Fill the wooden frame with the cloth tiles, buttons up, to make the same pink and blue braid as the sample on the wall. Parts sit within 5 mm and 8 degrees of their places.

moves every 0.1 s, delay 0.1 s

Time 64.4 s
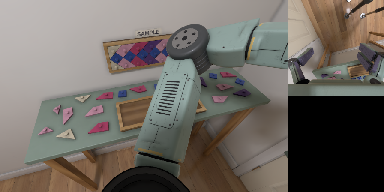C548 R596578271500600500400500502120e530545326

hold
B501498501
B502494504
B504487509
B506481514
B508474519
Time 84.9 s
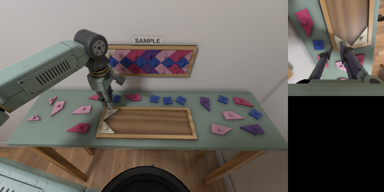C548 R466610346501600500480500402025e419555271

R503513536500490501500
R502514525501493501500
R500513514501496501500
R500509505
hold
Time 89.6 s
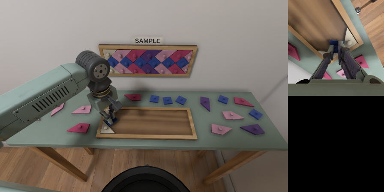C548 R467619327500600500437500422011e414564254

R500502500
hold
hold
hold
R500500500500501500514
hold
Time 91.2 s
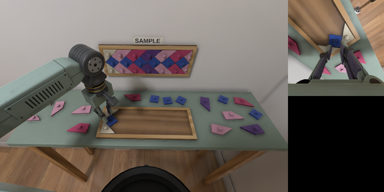C548 R461612329500600500440500420025e414562252

R445491517500489501500
R442495518500488501500
R442498518500487501500
R442501518500487500500
R443503518500487500500
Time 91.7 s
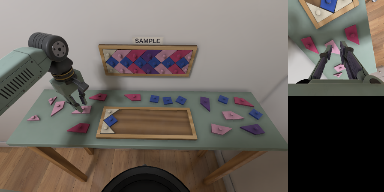C548 R432610338501600500459500409025e414562250

R444506518501487501500
R445508518501488502500
R452511516500489501500
R463513513500491501500
R476515508501494501500
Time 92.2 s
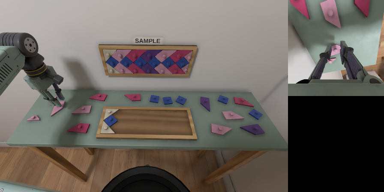C548 R406614346501600499478500402025e414564257

R488512504
R495506502500499501500
hold
hold
hold
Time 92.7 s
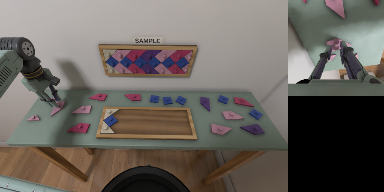C548 R403617347500600500480500402025e414566258

R501506499
R501512499
R500513499
R500511500
hold
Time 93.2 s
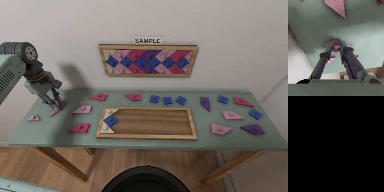C548 R403621346500600500480500402025e414568257

hold
R500500500
hold
R500500500500500500475
hold
hold
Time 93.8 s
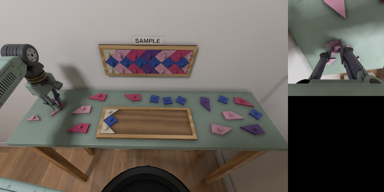C548 R403622346500600500480500402018e414568257

R500500500
hold
hold
hold
hold
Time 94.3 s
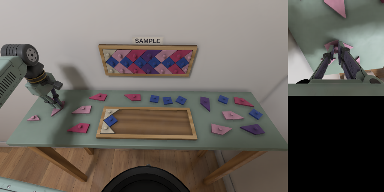C548 R403622346500600500480500402011e414568257

R500499500
R500493500
R501486500500499500500
R507481499500493500500
R514480498500486500500
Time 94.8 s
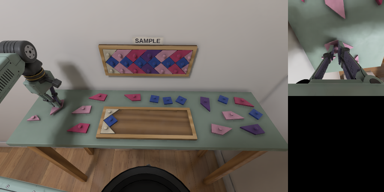C548 R404617346500600500484500401010e414566257

R525482496500478500500
R536484494500471500500
R541489493500467500500
R542492494500465499500
R543495494500462499500
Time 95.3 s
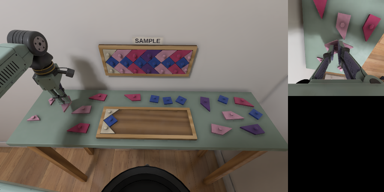C548 R422610344499600500534500406010e415559254

R543496493500462499500
R544497493500463499500
R544498494500463499500
R544500494500462499500
R542501493500462499500
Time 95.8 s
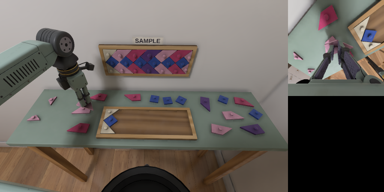C548 R444609341499600500585501447010e417551254

R543501493500462499500e504490507
R544502493500462499500e503496512
R544504494500462500500e503497514
R542505494500463500500e502503518
R539505494500467499500e502502516
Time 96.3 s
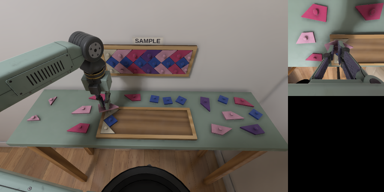C548 R466610337499600500599501511010e419548260

R532506495500472499500e504497514
R523507496500480499500e503498511
R516507498500487500500e500504509
R507505499500494500500e499506505
hold
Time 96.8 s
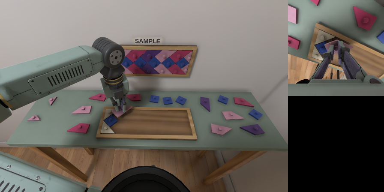C548 R478614335500600500591500541010e420549266

hold
hold
R499509500500501499500
R499517500500503499500
R498516500
R498510501
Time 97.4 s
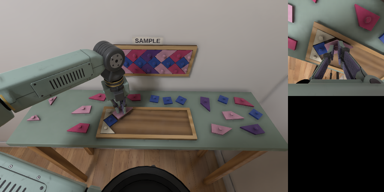C548 R477618335501600500592500539010e419552266

R497505501
R498503501
hold
R500501500
hold
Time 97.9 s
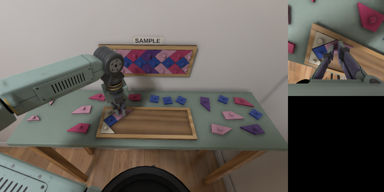C548 R476620336500600500592500539010e419553266

hold
R500501500500500500515
hold
hold
hold
hold
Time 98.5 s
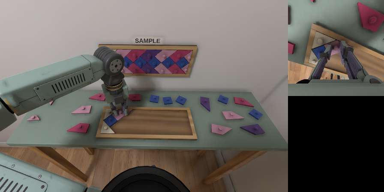C548 R476620336500600500592500539025e419553266

hold
R500496500
R500489500
R496483501500503500500
R490481502500509500500
R481482503500516500500
